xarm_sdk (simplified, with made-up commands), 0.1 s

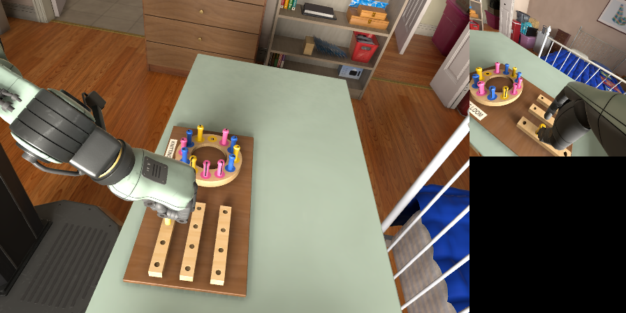R 468 -120 92, -4 17 -98, 99 17 -1, 10, tips 19 36 149, 21 77 150, 8 53 89, -13 48 79. Camera 573 -467 582, 0 71 -70, 98 13 13
arm.set_servo_cartesian([468.1, -120.1, 91.8, -179.1, -10.2, 99.4])
arm.set_gripper_position(72)
arm.move_thumb(19.2, 35.7, 148.6)
arm.move_index(21.0, 76.6, 150.2)
arm.move_middle(7.5, 52.6, 89.5)
arm.move_ring(-13.4, 48.4, 79.4)

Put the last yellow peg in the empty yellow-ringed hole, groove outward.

arm.set_servo_cartesian([468.6, -121.5, 87.7, -179.1, -10.1, 99.4])
arm.set_gripper_position(78)
arm.move_thumb(19.3, 36.1, 148.6)
arm.move_index(20.8, 76.8, 150.2)
arm.move_middle(7.0, 52.5, 89.8)
arm.move_ring(-13.4, 48.4, 79.5)
